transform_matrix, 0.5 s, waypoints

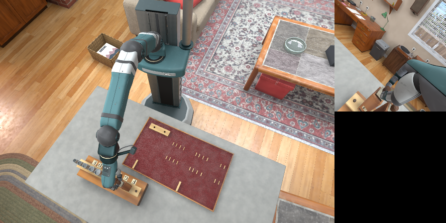R 813 66 300, 6 10 -99, 100 -7 6, 4, tips 16 33 125, 16 60 126, 7 45 65. Base. Camera 861 331 1154, -42 -15 -89, -24 97 -5
matrix: 0.066 0.996 0.064 0.813 0.992 -0.072 0.104 0.066 0.108 0.056 -0.993 0.300; gripper: 0.004; thumb: 0.016 0.033 0.125; index: 0.016 0.060 0.126; middle: 0.007 0.045 0.065
base: 0.000 0.000 0.000

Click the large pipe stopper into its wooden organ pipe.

matrix: 0.079 0.995 0.058 0.814 0.990 -0.085 0.113 0.066 0.118 0.048 -0.992 0.288; gripper: 0.000; thumb: 0.017 0.040 0.122; index: 0.017 0.053 0.124
